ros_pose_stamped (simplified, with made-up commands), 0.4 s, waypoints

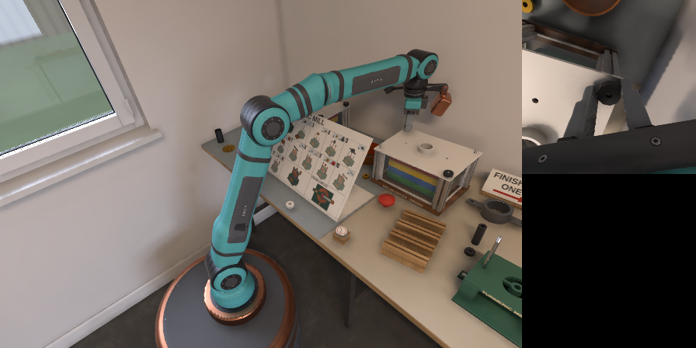R 851 -122 173, 0 0 -100, 81 59 0, 28. Base. Camera -32 -697 754, 33 73 -60, 85 -51 -15
pose: {position: {x: 0.8506, y: -0.1225, z: 0.1727}, orientation: {x: -0.454, y: -0.891, z: -0.001, w: 0.001}}
gripper: {position: 0.0281}
base: {forward: 0.0000, left: 0.0000, turn_left: 0.000}

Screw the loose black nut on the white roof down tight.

pose: {position: {x: 0.8506, y: -0.1224, z: 0.1734}, orientation: {x: -0.769, y: -0.640, z: 0.001, w: 0.001}}
gripper: {position: 0.0187}
base: {forward: -0.0001, left: -0.0002, turn_left: 0.000}
